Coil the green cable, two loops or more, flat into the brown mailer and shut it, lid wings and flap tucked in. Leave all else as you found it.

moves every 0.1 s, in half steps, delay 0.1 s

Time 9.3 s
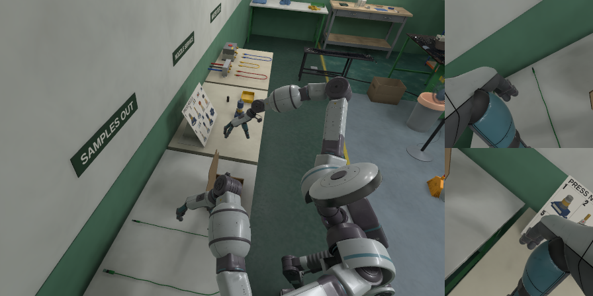C541 R537760583500600500400500503119t521486652i530630654m506630655e656654547 L487742415499600500600501497119t522514652i530370654m506370654e527711301

hold
R500498500 L500496500
R500490500e493480493 L500490500e497514505
R500478500e486464488 L500480500e494520508
R500470500e486454488 L500472500e496510509
R501464498e488450489 L501462498e498498511
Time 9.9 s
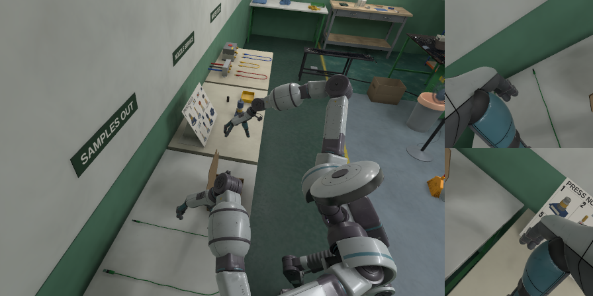C541 R537756583500600501400500503119t521486652i530630654m506630655e655650546 L487739415499600500600501497119t522514652i530370654m506370654e526713302

R502456501e491446489 L502454501e499492512
R502448501e492444487 L502448501e498488513
R500450500499500502500e493446488 L502452501499500502500e499482512
R498454499e492450490 L500454500e502478508
R500460500e495456494 L500462500e503478507
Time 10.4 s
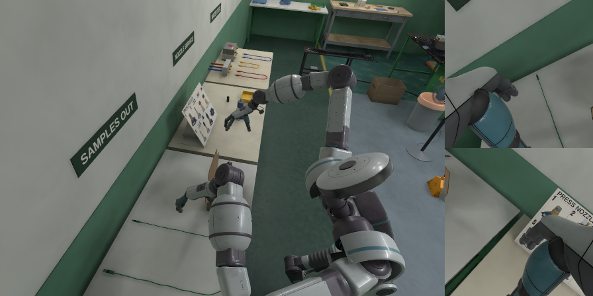C541 R537744583499600500400499503119t521486652i530630654m506630655e652636543 L487726415499600500600501497119t522514652i530370654m506370654e526710305

R500460500e496456495 L500460500e503476507
R500458500e496454495 L500458500e503474507
R500458500e495454497 L500458500e504472505
R502458501e495454497 L500458500e504470505
R500456500e496452495 L500454500e503468507
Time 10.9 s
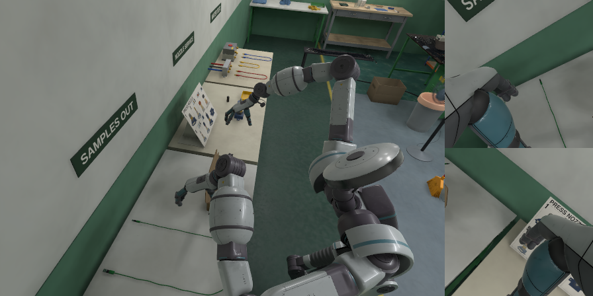C541 R537732583499600500400499503119t521486652i530630654m506630655e651623541 L487715415499600500600501497119t522514652i530370654m506370654e527704307

R500456500e498454496 L500456500e505468506
R500460500e498456499 L500460500e507470505
R500458500502500501500e497454498 L502458501e507468505
R500454500e498450496 L502452501e507466505
R500452500e498450496 L500452500e508464506
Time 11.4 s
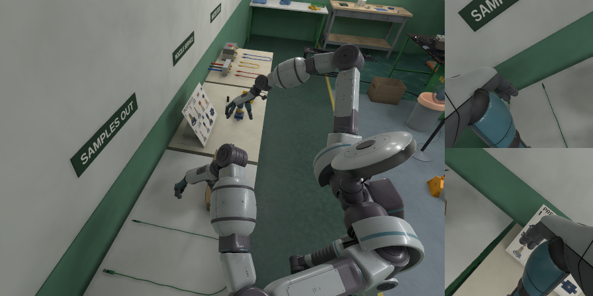C541 R537720583498600501400498503119t521486652i530630654m506630655e650611540 L487702415499600500600501497119t522514652i530370654m506370654e528695308

R500456500e498454499 L500456500499500502500e509464504
R502458501e498454499 L500458500e511466502
R502458501499500502500e498454499 L502458501e512466503
R500458500e498454499 L502458501e514464505
R500460500e499456502 L502460501e515466503
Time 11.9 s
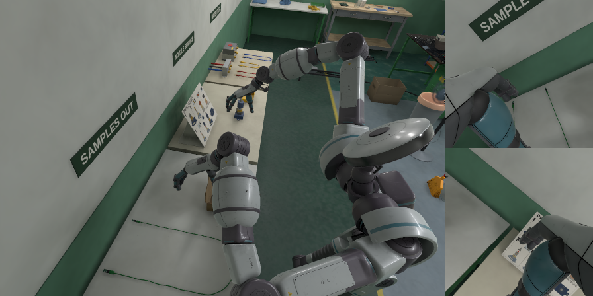C541 R537708583498600500400498502119t521486652i530630654m506630655e650598540 L487690415498600500600502497119t522514652i530370654m506370654e531685310

R500460500e499454502 L500460500502500501500e518466502
R501460498e497452501 L500460500e519466504
R501460498e496452499 L501460498500500500500e521468505
R502462501e494454501 L501464498e523472509
R499470502e492458504 L498472499e527474506
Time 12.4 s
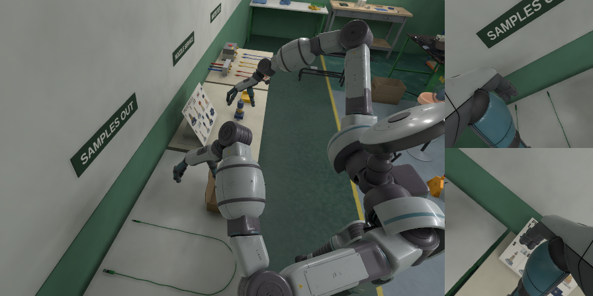C541 R538697583498600500400498502119t521486652i530630654m506630655e649586540 L487679415498600500600502497119t522514652i530370654m506370654e535676311

R497482501501500498500e489466505 L497484501501500498500e527480506
Re486478500 L496498502499500497500e518500510
R497504501499500497500 L494510501e507518512
R498504499499500497500 L496510499e500518507
L498496499500500500500
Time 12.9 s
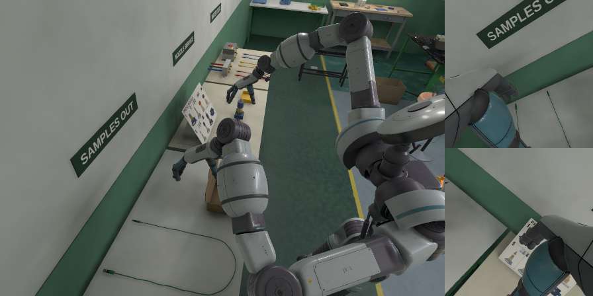C541 R538695583499600500400499503119t521486652i530630654m506630655e645578541 L487678415500600500600500497119t522514652i530370654m506370654e541674314

hold
R503494499
hold
Li499500500m500505500
Li497500500m500529496
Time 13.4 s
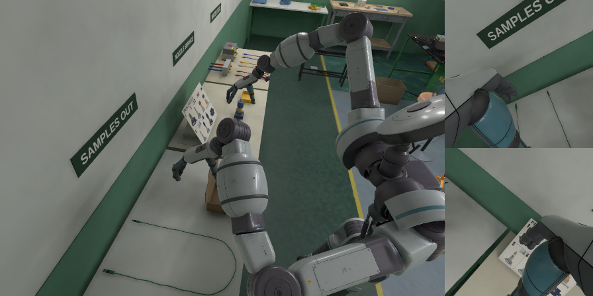C541 R537695583500600501400500502119t521486652i530630654m506630655e645578540 L487677415500600500600500497119t522514652i530370654m506370654e541674314

Li494500500m501561476
Li493500499m502562452
Lm502539449
Lm502515469
Lm501504489
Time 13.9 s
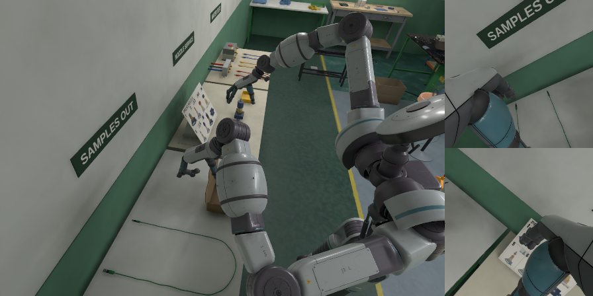C541 R537695583500600500400500502119t521486652i530630654m506630655e645578540 L487677415500600500600500497085t522514652i522374654m508442603e541674314

Lm500502493
hold
Ri499500500m500495500
Ri496500500m500471496 L500498500
Ri494500499m501438475
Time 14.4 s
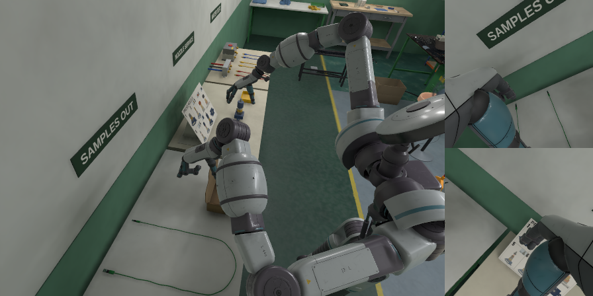C541 R537695583500600500400500502119t521486652i529630654m506626654e645578540 L486677415500600500600500497083t522514652i522374654m508445593e541674314

Ri493500499m502438452
Rm502461449
Rm502485469
Rm501496489
Rm500498493
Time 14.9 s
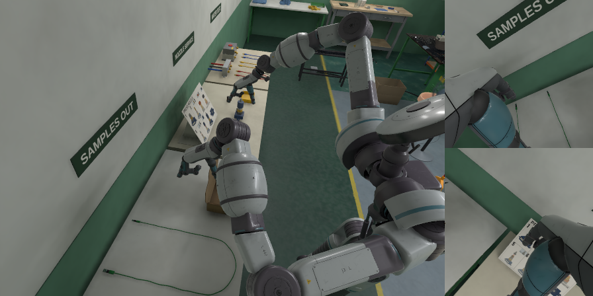C541 R537695583500600500400500502086t521486652i522630653m508555599e645578540 L486677415500600500600500497083t522514652i522374654m508445593e541674314

hold
hold
hold
hold
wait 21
R500494500t500502500i500491502 L503504492500508500500t500499501i500502501e506488477
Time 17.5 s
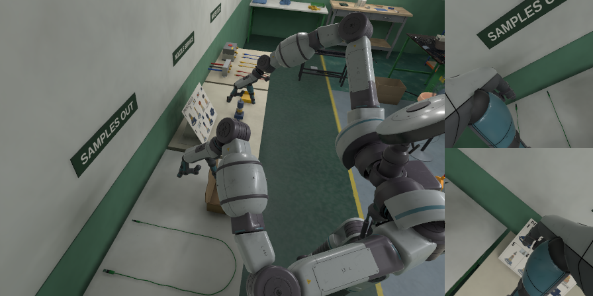C541 R537694583500600500400500502085t521486652i522630653m508554593e645578540 L486677415500600500600500497083t522514652i522374654m508445593e541674314

R500488500t500505501i500488502 L504510483500516500500t500495501i500506500e514480454
R501484498t500508501i500487501 L508514471502526501500t500492501i500508500e522496443
R501484498t500509501i500489500 L509518465503534499500t500489501i500509500e527516439
R501486498t500510500i500490500 L511524462501538498500t500488501i500509500
R498486499t500510500i500490499 L510524463501538498500i500510500
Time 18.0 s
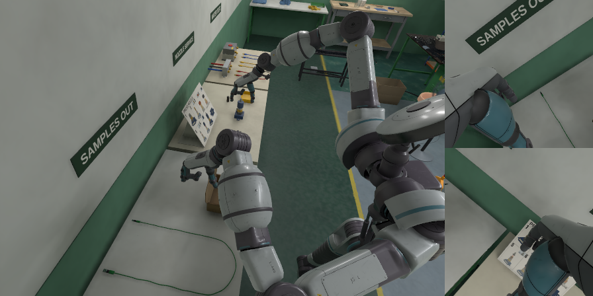C541 R537691583500600500400500502066t522496653i522612654m508554593e646577539 L488681409499600500597501476069t522505653i522385655m508445593e545673303

R499480502t500511500i500489493 L509524465501538498500i500511497e529538450
R499476502t500510500i502489488 L509524465501538498500t500499498i500511492e529544457
R500472500t500510497i503491484 L510522463501538498500t499495499i501510487
R500472500t501510490i503492488 L510520463503538499500t499492500i502509484
R501472498t502511483i501491494 L510522463503538499500t500491498i502508489
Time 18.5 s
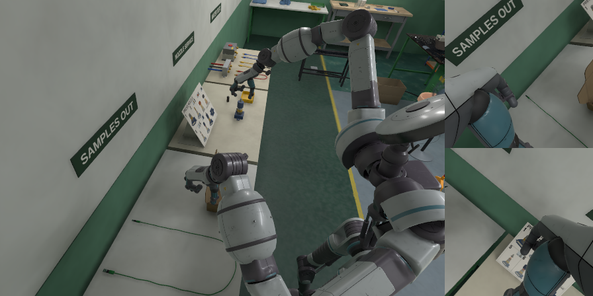C541 R537686583500600500400500502043t522511653i524595642m508554593e647574536 L491686400499600500584500446051t522496653i522403646m508445593e552682290

R500474500t502509484i500497498e511494495 L510526463501538498500t501490492i502509495
R499474502t501508489i500497499e516498499 L509522462500536500500t502489485i500503499
R499474502t500509496i500497500e514498497 L509522465500536500500t502489482i500503499
R502474501t499500502i500497499e512496496 L511524466499538497500t501490488i500503500
R500472500t500505501i501491497m501500497e512496496 L509522465501538498500t501491494
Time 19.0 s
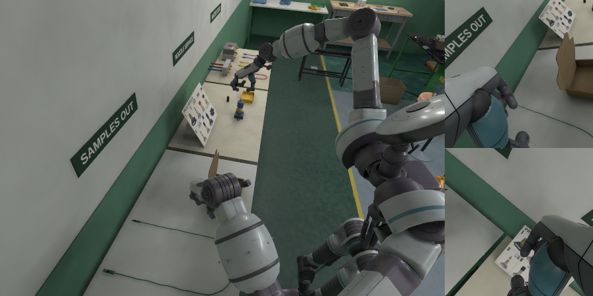C541 R537678583500600500400500502021t524528633i525586635m508554593e649573535 L494693390499600500558501418027t524476636i525413635m508445593e560688281

R500472500t500497499i500499500m501500500e511496498 L509520462501538498500t500501502i500502500
R500476500t501501498m500500501e510498500 L510526463499538497500t501495500i502509497m500500497
R499476502t500502498i499503501e513500499 L509520465500536500500t500503499i500500499m501500500
R500484500t501508498i501493498m500500498e511502502 L511524466500536500500t500499498i500498501m500500501
R500490500t500501500i500501500m500501500e509504504 L509526465499538497500t500498499i499496501
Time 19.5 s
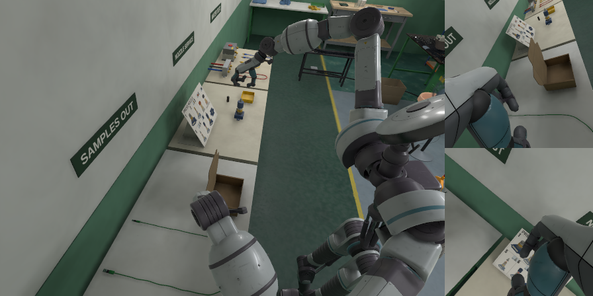C541 R537671583500600501400500503019t524530633i525584635m508554593e653572534 L496699380499600501526501403019t524472634i526418634m509446592e565692276

R497484501t500500501i500501500m500500501e514502505 L508516467498538499500t500496500
R500488500i499504501e508504506 L508520471499530497500i500499500
R500488500e509504504 L506514480499520497500
L502506489498510499500
hold
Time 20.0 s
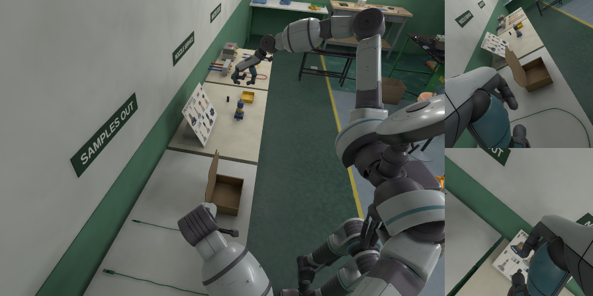C541 R537668583500600501400500502017t524531634i525584635m508554593e655573535 L498704372500600501499501400018t524469634i526415635m508446593e567694275

L500498500500500500500
hold
L500500500
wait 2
R499500497499498502500
R499502494499496502500
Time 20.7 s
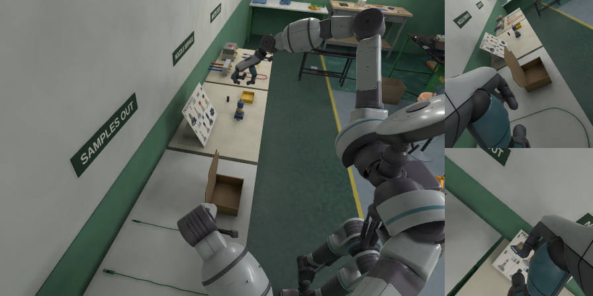C541 R537668583500600500400500502017t524531634i525584635m508554593e655573535 L498704372500600501499501400018t524469634i526415635m508446593e567695275

R498504492499494504500e505502503
R497504491499494504500
R496502488499492504500
R496504485498490506500e508510510
R494504484497490508500e507508507
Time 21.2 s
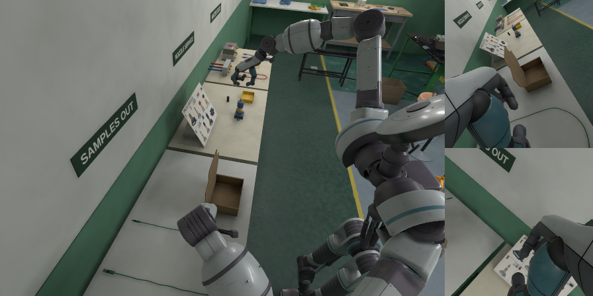C541 R536669580496600500400496496017t524531634i525584635m508554593e657574537 L498704372500600500499501400018t524469634i526415635m508446593e567694275

R495504482497490508500e509510511
R494504481499488509500e513512513
R493502478498486511500e513514513
R491504477498486511500e511516515
R490504476498486513500e515518517
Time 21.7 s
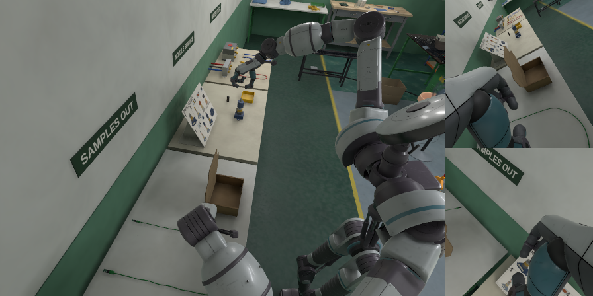C541 R534670575488599497402487485017t524531634i525584635m508554593e660577540 L498704372500600500499500400018t524469634i526415635m508446593e567694275

R489500473499484516500e516518518
R489500473499484516500e516520518
R489500470499484516500e515522520
R487500469499484519500e515524520
R485496468501484520500e518524520
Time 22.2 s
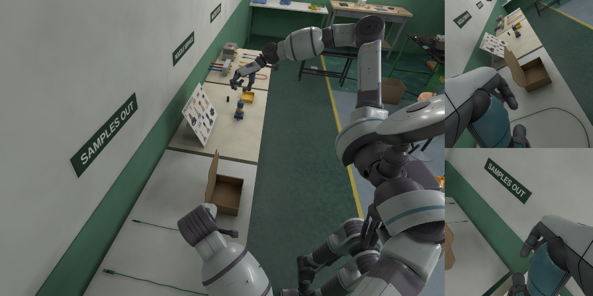C541 R530670567474596494408474471017t524531634i525584635m508554593e664582544 L498704372500600501499501400018t524469634i526415635m508446593e567695275

R485496468501484520500e516526523
R485492465501484523500e516528523
R485490465500484524500e516528523
R485494465502486526500e513532523
R482486466504486527500e516534523
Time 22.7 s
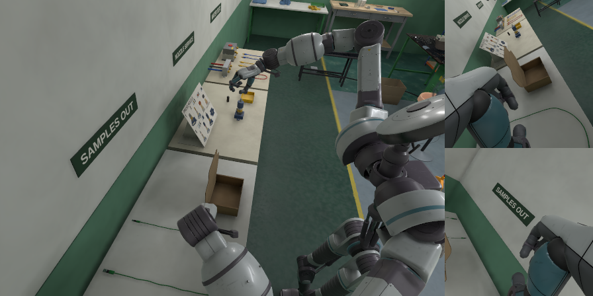C541 R526668558456589490420457458017t524531634i525584635m508554593e668588550 L498704372500600500499500400018t524469634i526415635m508446593e567694275

R480486465504488527500e513536523
R480484465502488528500e513536523
R481480468504490529500e515538525
R481480470504494529500e514540526
R482480473503496531500e514544526
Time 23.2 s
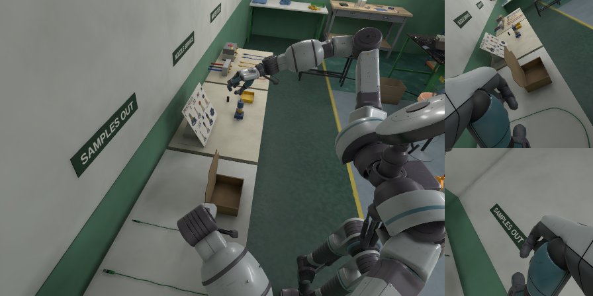C541 R519663549436576489439441448017t524531634i525584635m508554593e672597555 L498704372500600501499501400018t524469634i526415635m508446593e567694275

R480478479505498532500e514550529
R479482488504502529500e513558531
R476482503502510528500e515568532
R476492517499514523500e511576534
R475502529496518517500e508582534
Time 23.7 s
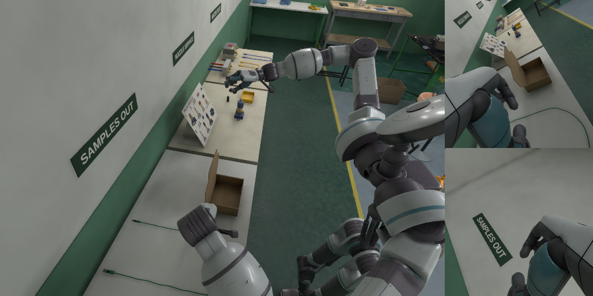C541 R513657546418557494454428448017t524531634i525584635m508554593e675611563 L498704372500600501499501400018t524469634i526415635m508446593e567694275

R474512538494518508500e505582532
R474528538492518502500e497582529
R471534536489518498500e489580527
R468536529489516495500e486578524
R466542521488512492500e478576521
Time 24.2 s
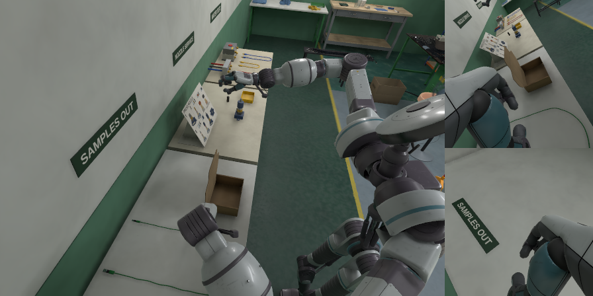C541 R506662556415553503450423461017t524531634i525584635m508554593e675632571 L498704372500600501499501400018t524469634i526415635m508446593e567694275

R465546512490510490500e473574518
R462544503491508489500e465568515
R458542491492504487500e462562513
R457540478490500486500e456560511
R457540468490498486500e448552508
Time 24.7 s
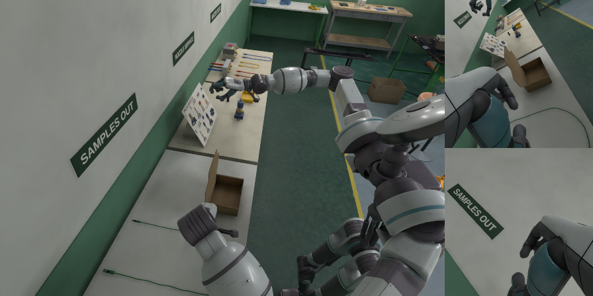C541 R496675557422562502440425472017t524531634i525584635m508554593e667650576 L498704372500600500499500400018t524469634i526415635m508446593e567694275

R455532460493494486500e448546506
R456530448496492485500e441542501
R458522437497488486500e440536500
R460520431497486486500e435530499
R461516425497484486500e436524495
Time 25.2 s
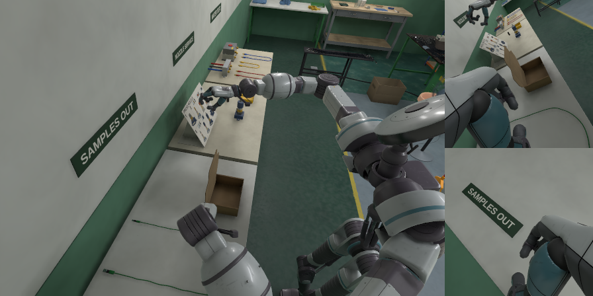C541 R484683542431572493433432471017t524531634i525584635m508554593e651663577 L498704372500600500499500400018t524469634i526415635m508446593e566695275

R461518408499478484500e424520491
R463512405501478484500e425512490
R471506408503478485500e433504488
R479504403505476486500e428500485
R486496403506474487500e434494484
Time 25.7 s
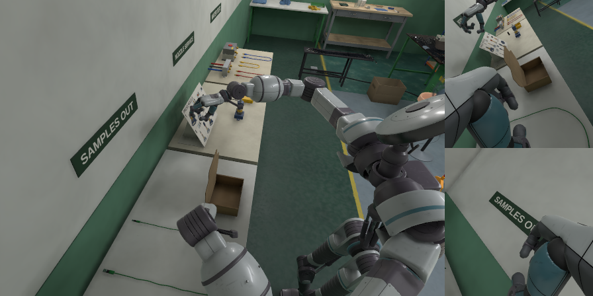C541 R476687518444581481431442457017t524531634i525584635m508554593e633667574 L498704372501600500499500400018t524469634i526415635m508446593e567695275

R492498405506474487500e433488481
R495496405506472487500e436484480
R498494407508472488500e437478479
R502494409511472488500e438476477
R505486414510472490500e442470475
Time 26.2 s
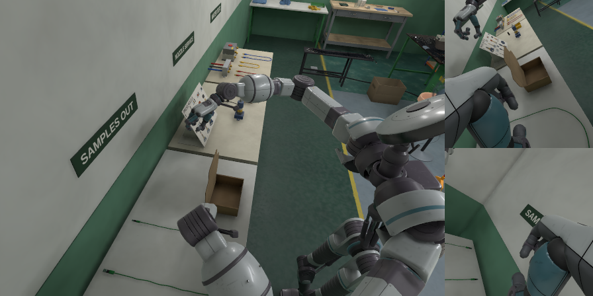C541 R475687493459588475438453437017t524531634i525584635m508554593e615663569 L498704372500600500499500400018t524469634i526415635m508446593e567695275

R512484419511472491500e445466474
R516484426511474491500e454464476
R518486430511474491500e450466473
R518480435510474492500e458460473
R519486440512476493500e460460473
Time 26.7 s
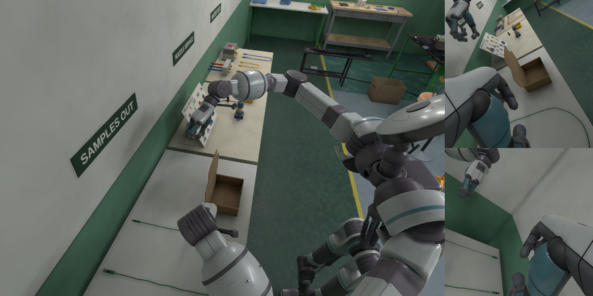C541 R479682472473593476453465419017t524531634i525584635m508554593e601654563 L498704372500600500499500400018t524469634i526415635m508446593e567694275

R520478446512478493500e465458474
R524480451512478493500e466458472
R523484455512478493500e470456473
R521480461512478493500e475454473
R524486465512480493500e474464475
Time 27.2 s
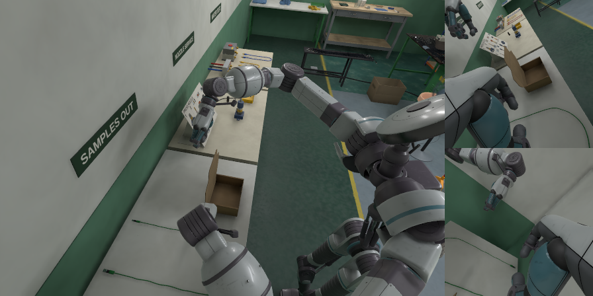C541 R485678458483597481470477407017t524531634i525584635m508554593e592643556 L498704372500600500499500400018t524469634i526415635m508446593e567694275

R523488470511482495500e480464476
R521488473509484494500e483462476
R521484476509484494500e485458475
R524498480510486492500e484468477
R522500481510488492500e486474481
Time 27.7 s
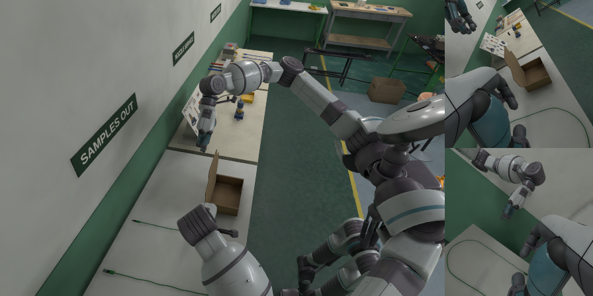C541 R491675452490599488483486402017t524531634i525584635m508554593e587633549 L498704372500600500499500400018t524469634i526415635m508446593e567694275

R519496486509488494500e491470482
R520502489509488494500e491472482
R517500492509490494500e494474484
R516502494508492496500e495480487
R513502495506494495500e493486488
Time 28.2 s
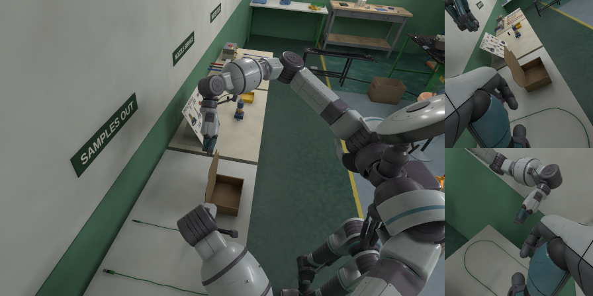C541 R497675448497600496494496400017t524531634i525584635m508554593e584625545 L498704372500600500499500400018t524469634i526415635m508446593e567694275

R512502496505496496500e497486491
R508502498504496498500e497490493
R506500499502496497500e497490493
R504502498
hold
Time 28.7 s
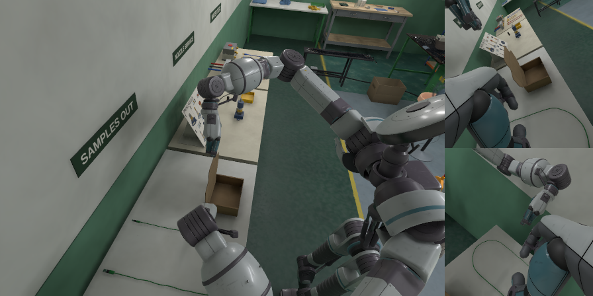C541 R499676447500600500498500400017t524531634i525584635m508554593e583622542 L498704372500600500499500400018t524469634i526415635m508446593e567695275

hold
hold
B501500500
B507497497
B519491493
R495504504500500500500 B532485489
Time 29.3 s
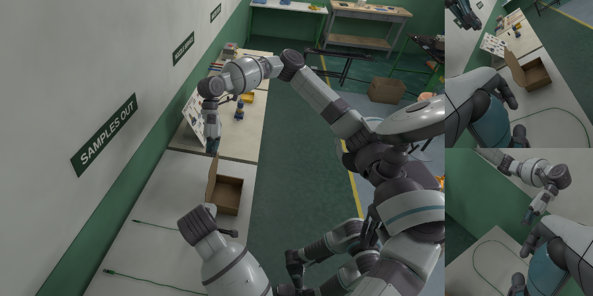C541 R499675448500600500498500400017t524531634i525584635m508554593e582622543 L498704373500600501498501400018t524469634i526415635m508446593e565695275

B543480486
B550477483
B555474481
R497498501 B556474481
B554475482
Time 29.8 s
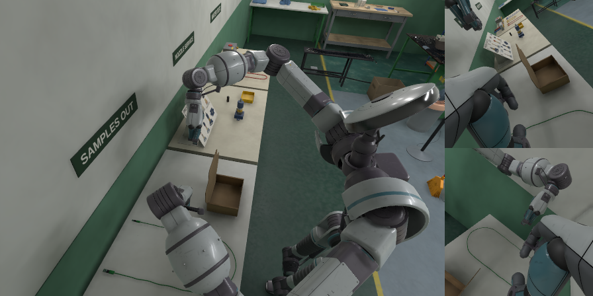C541 R478676469500600500492500400017t524531634i525584635m508554593e568622558 L473704394500600501493501400018t524469634i526415635m508446593e536695292

B549477483
B542480485
B532485489
B519491493
B507497497
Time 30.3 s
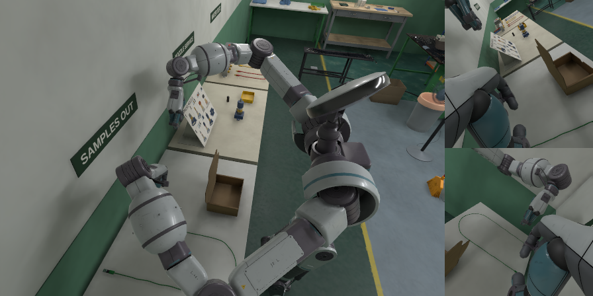C541 R457676492500600499487499401017t524531634i525584635m508554593e552622576 L447705418501600500487500401018t524469634i526415635m508446593e505695312

hold
hold
hold
hold
hold
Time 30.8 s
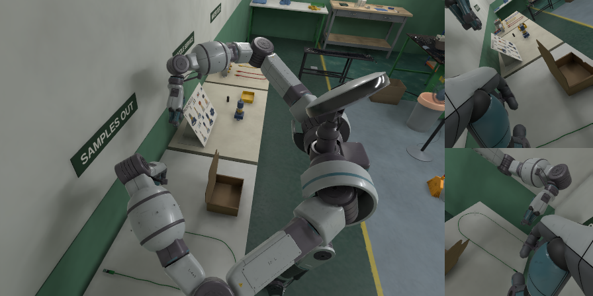C541 R458675492500600500486500401017t524531634i525584635m508554593e552622577 L448703418500600501487501401018t524469634i526415635m508446593e503694314

hold
hold
hold
hold
hold
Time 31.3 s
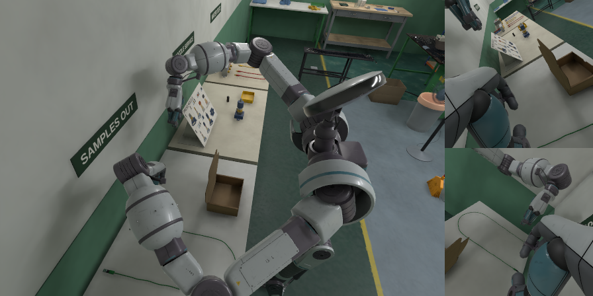C541 R457676493500600500486500401017t524531634i525584635m508554593e552622577 L447704419500600500486500401018t524469634i526415635m508446593e503694314

L496502502e501474488
Le501452477
Le504442473
Le504446476
Le505446479
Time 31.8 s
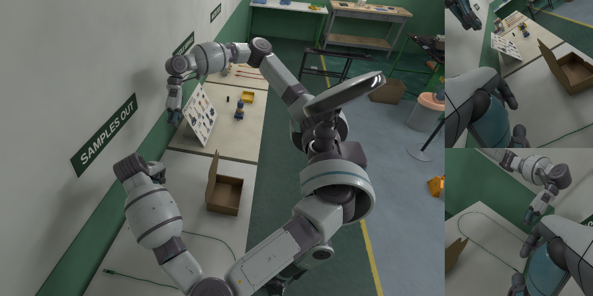C541 R457676493500600500486500401017t524531634i525584635m508554593e551622577 L446704419500600500486500401018t524469634i526415635m508446593e503686310

Le505448482
L498500499e506448485
Le505448486
Le503448488
Le504450491
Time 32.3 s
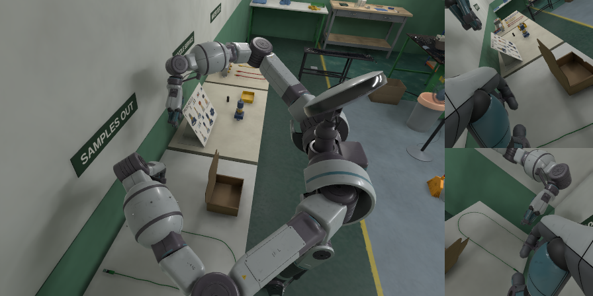C541 R457675493500600500486500401017t524531634i525584635m508554593e552622577 L447704419500600500486500401018t524469634i526415635m508446593e504672306

Le506448492
Le506448495
Le505452496
Le504450498
L498498499e506450499
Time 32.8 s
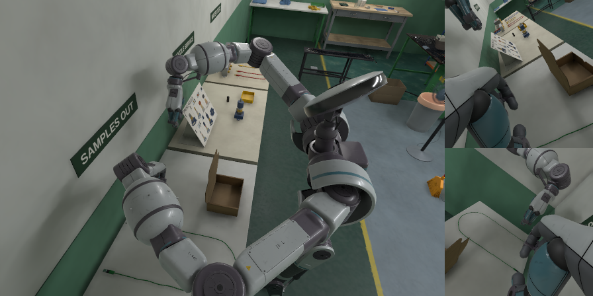C541 R457675493500600500486500401017t524531634i525584635m508554593e552622577 L447704419500600500486500401018t524469634i526415635m508446593e505658304

Le504464501
hold
hold
hold
hold
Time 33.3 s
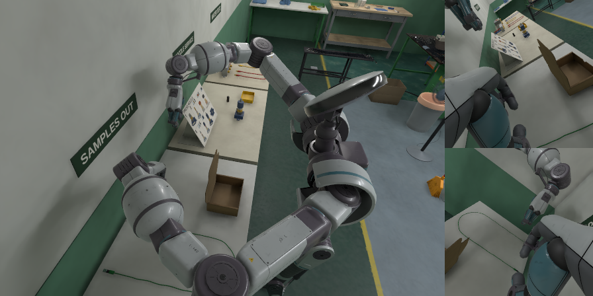C541 R457675493500600500486500401017t524531634i525584635m508554593e552622577 L447704419501600500486501401018t524469634i526415635m508446593e506651304

R490514486t500501499 L489508488i500501500
R480530469500502500500t500501500 L478518473t500498499i500502499m500500499
R467550449 L463530455t500499499i500501500m501500500
R457560435500504500500e447510464 L452534443
R454570430500504500500e443508456 L447538435t500501500e506516492
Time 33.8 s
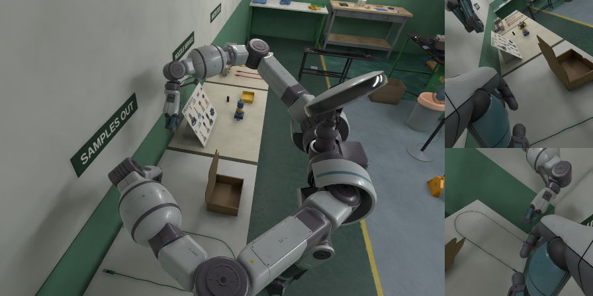C541 R453681487500600500485500401017t524532633i525584635m508554593e546623574 L443707414501600500486500401016t524467633i526416635m508446593e506654303

R456568429499504502500e443512456 L447538435499500502500e505514493
R458566430499504502500e442518453 L450538439m499500500e502516497
R459568433499504502500e442522451 L451540440e497520501
R457568432501504503500e443522449 L448536438e498518503
R455570431501504503500e445526446 L446540437e494520505
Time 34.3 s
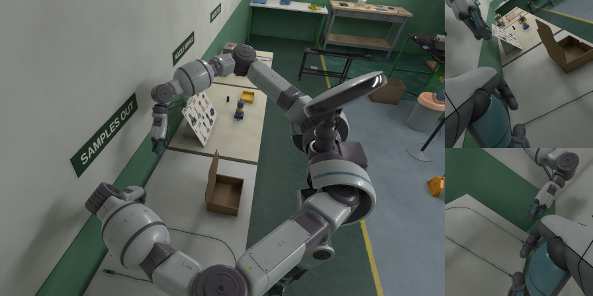C541 R441700469501600500482500402017t524532633i525584635m508554593e530627561 L428717397500600501486501401017t524468633i526416635m508446593e507659302

R455570431499504502500e445530443 L448544438e492520509
R455570431499504502500e446534441 L450544442e489520512
R456568434499504502500e450536439 L453546448e487520515
R458568437499504502500e452538438 L457546456
R460570446501504503500e459542443 L462552464499502502500
